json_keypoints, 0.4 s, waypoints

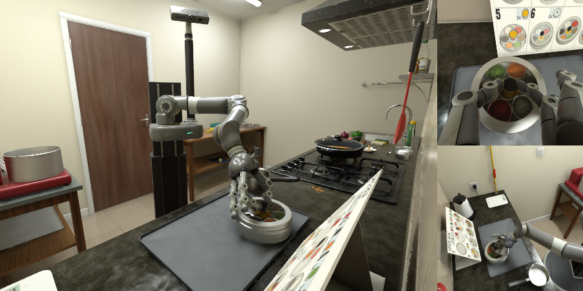R 767 182 91, 69 16 -71, 25 -97 2, 22, tips 0 -24 175, 30 99 175, 0 22 177, -30 99 175. Camera 1299 -174 419, -91 35 -22, 36 93 0
{"arm": {"points": [683.9, 162.9, 176.0, 761.2, 202.8, 90.7, 771.9, 161.9, 91.7], "thumb": [0.0, -24.0, 175.2], "index": [30.3, 99.4, 174.8], "middle": [0.0, 21.5, 177.3], "ring": [-30.3, 99.4, 174.8]}}

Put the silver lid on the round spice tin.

{"arm": {"points": [683.3, 163.0, 165.4, 762.5, 195.9, 80.4, 769.5, 169.4, 81.0], "thumb": [0.0, -4.7, 167.7], "index": [30.3, 99.3, 174.9], "middle": [0.0, -8.1, 164.1], "ring": [-30.3, 99.2, 174.9]}}
